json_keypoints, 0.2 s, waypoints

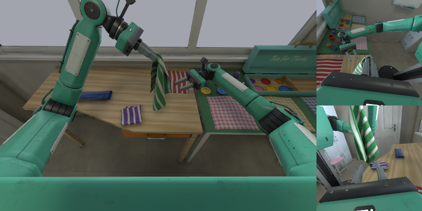R 613 -111 939, -42 90 -10, 91 42 0, 38. L 543 14 1147, -17 -80 -57, -98 20 0, 2. Base. Head 0 52. Camera 131 -1 1395, 61 0 -79, 0 -100 0
{"right": {"points": [664.0, -219.3, 950.4, 587.3, -123.3, 938.4, 639.6, -98.9, 938.6]}, "left": {"points": [562.8, 109.7, 1215.9, 531.8, 15.8, 1147.0, 553.3, 11.4, 1146.9]}, "base": [0.0, 0.0, 0.000], "head": [-0.002, 0.907]}

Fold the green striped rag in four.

{"right": {"points": [641.5, -223.2, 950.3, 574.8, -120.4, 939.3, 626.2, -101.6, 939.6]}, "left": {"points": [562.8, 109.7, 1215.8, 531.9, 15.9, 1146.9, 553.2, 11.4, 1146.8]}}
